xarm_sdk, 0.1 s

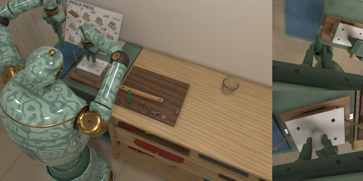R 463 92 161, 0 -1 -100, 15 -99 1, 27. L 425 270 318, -1 0 -100, 15 -99 -1, 19. Base. Camera -196 -614 1123, 51 30 -81, 53 -85 2
right.set_servo_cartesian([463.2, 92.4, 161.3, 179.4, -0.1, 8.4])
right.set_gripper_position(211)
left.set_servo_cartesian([424.8, 269.5, 318.1, -179.6, 0.5, 8.6])
left.set_gripper_position(146)
base.move(0.0, 0.0, 0.0)

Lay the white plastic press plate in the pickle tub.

right.set_servo_cartesian([462.7, 93.1, 159.1, 179.4, -0.1, 8.4])
right.set_gripper_position(4)
left.set_servo_cartesian([424.5, 269.5, 318.4, -179.7, 0.5, 8.6])
left.set_gripper_position(0)
base.move(0.0, 0.1, 0.0)
